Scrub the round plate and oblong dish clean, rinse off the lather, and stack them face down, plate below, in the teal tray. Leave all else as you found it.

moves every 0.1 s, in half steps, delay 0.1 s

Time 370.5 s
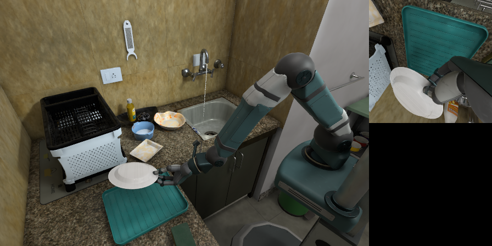C535 R470647373401487496488598487000t518547621i520558626m505556626e573550381

R466558496502500486500
R469554496503500488500
R482532499501500492500
R494510499500500497500
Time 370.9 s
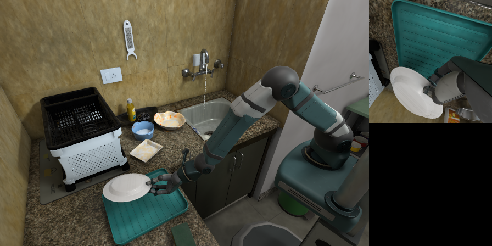C535 R463660371400497495498599489000t518547621i520558626m505556626e565559380

hold
hold
R508512501502500486500t503528484i499474487m500488494
R518524501503500472500t502522489i499478490m500491495
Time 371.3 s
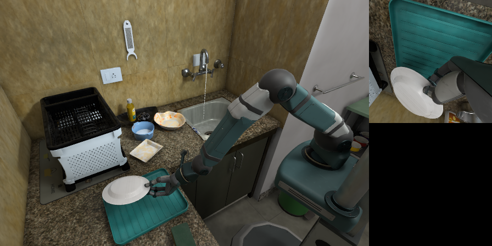C535 R462662371400499495499599489000t518547621i520558626m505556626e564560380

R521528501506500465500t500515494i500483493m499493497
R520530502506500465500t499510496i498488495m499495498
R516530500504500466500t498509496i496493497m499495498
R516532500504500466500t499508497i498495498m500496498
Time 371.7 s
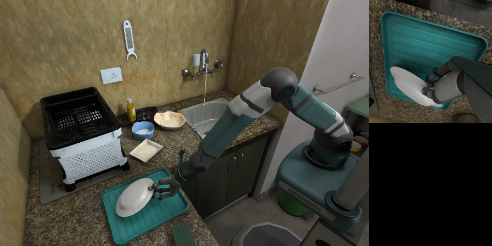C535 R466668371403522495522597492000t518544623i523556625m504557626e565559380

R514534499505500468500t500506498i499494498
R510534500505500468500t500504499i499494498m501496498
R507534499504500466500i499494498
R507534499505500468500t501503499
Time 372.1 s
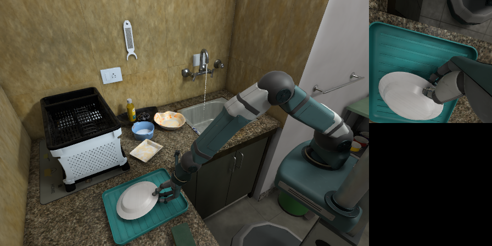C535 R469676372410544496544589495000t516545622i522558626m503559627e563562379

R504522499504500479500
hold
R500502500500500497500
Rt502504499i499491497
